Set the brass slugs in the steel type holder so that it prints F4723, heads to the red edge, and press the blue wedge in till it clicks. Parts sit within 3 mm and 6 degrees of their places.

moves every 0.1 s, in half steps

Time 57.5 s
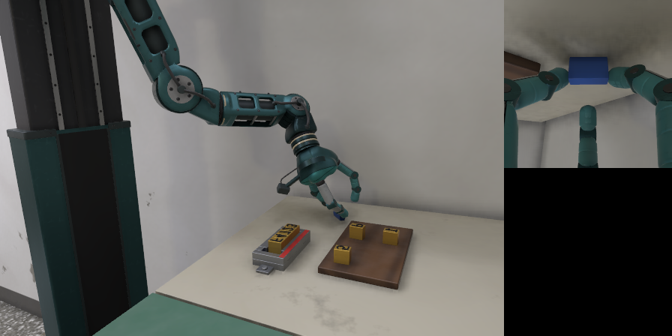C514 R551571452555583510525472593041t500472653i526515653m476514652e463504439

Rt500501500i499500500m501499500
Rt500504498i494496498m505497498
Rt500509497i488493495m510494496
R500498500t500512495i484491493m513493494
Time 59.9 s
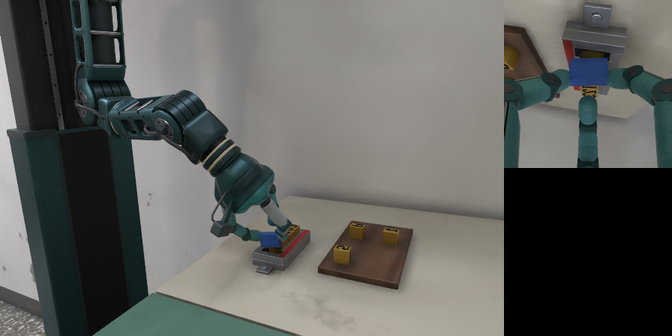C514 R507563400539582542440487579027t500474652i524514652m490506646e427508436

hold
hold
hold
R502502503
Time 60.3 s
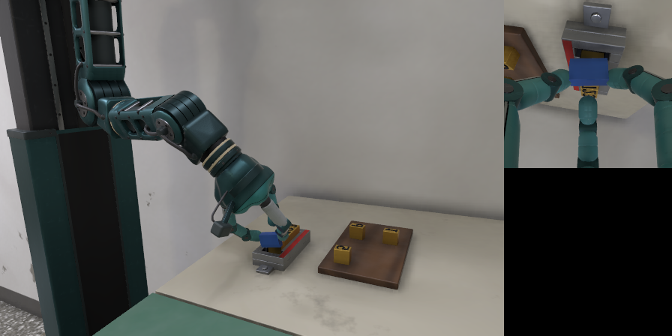C514 R507563401539582542440487579027t500474652i524514652m490506646e427508436

R506506505500502500500
R506508505
R502510503
R498510501
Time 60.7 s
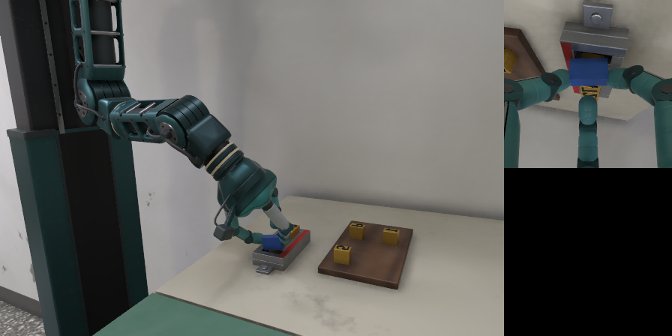C514 R508565402539582542441487580027t500474652i524514652m490506646e427508436

R496506501
R496504501504500505500
R502504499508500514500
R506506495510500520500
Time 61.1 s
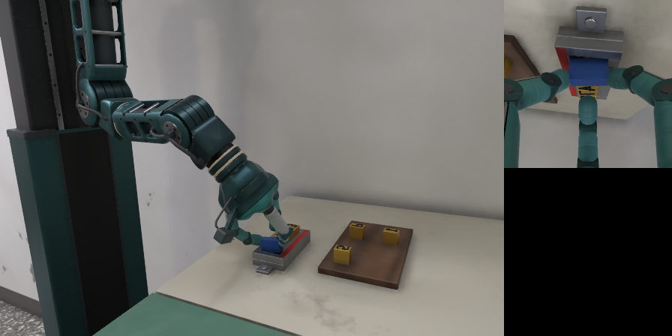C514 R508566402534583545442481579027t500474652i524514652m490506646e428509435

R506508495510500517500
R506508495508500514500t500509497i488494496
R503506498t500503499i496498499
R502504499501500502500t500499500i501500500
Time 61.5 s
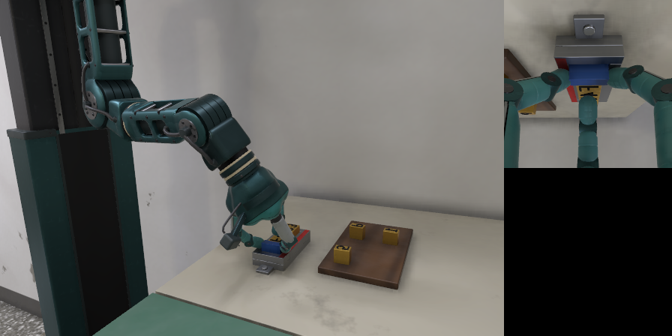C514 R508568401527583549444472578028t500473653i525514653m490506646e433509430

Rt500499500m499501500
Rt500498500i501501500m498501501
Rt500497500i501501500m497502501
Rt500494500i504502500m492505502
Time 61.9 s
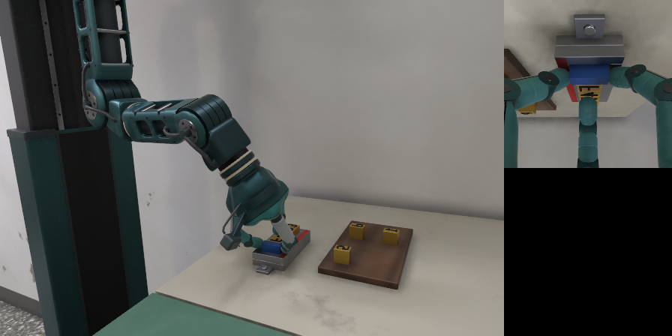C514 R508568401527583549444472578032t500471652i526515652m488507647e434509430

Rt500494500i505503500m488507504
R499500498t500494500i505503500m488507504
R499492498t500494500i505503500m491505503
R500482500t500496501m494504502
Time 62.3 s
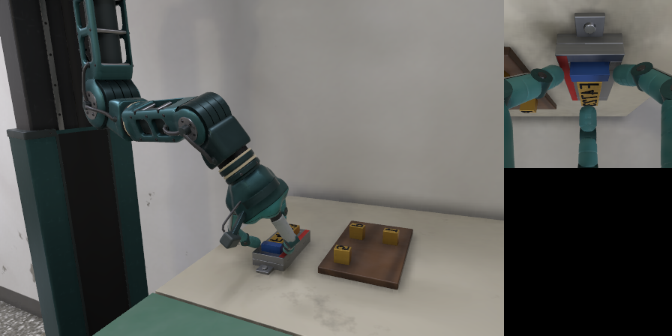C514 R508566401527583549444472578050t500464652i532518652m475514651e434509430

R504478499t500501500i499500500
R508480497t500503500i497498500
R517486493t500503500
R525494487
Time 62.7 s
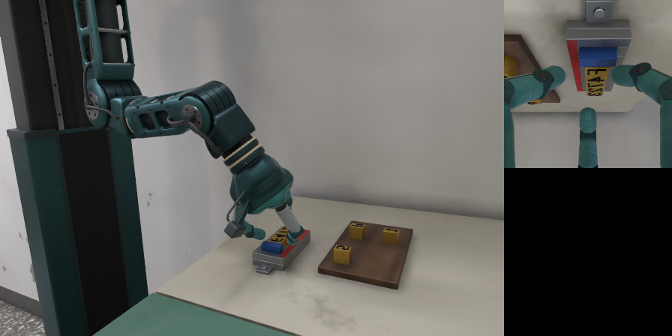C514 R511563400527583549444472578049t500467652i529517652m473516652e435509429

R523502488i499499500m499501500
R519508492
R509512496
R502514499
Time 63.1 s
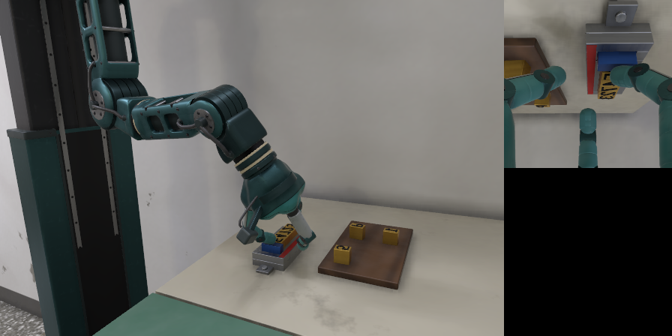C514 R514565398527583549444472578048t500467652i528516652m472516652e438509426

R500516500
R500520500
R500520500i504502503
R502520499i507504504
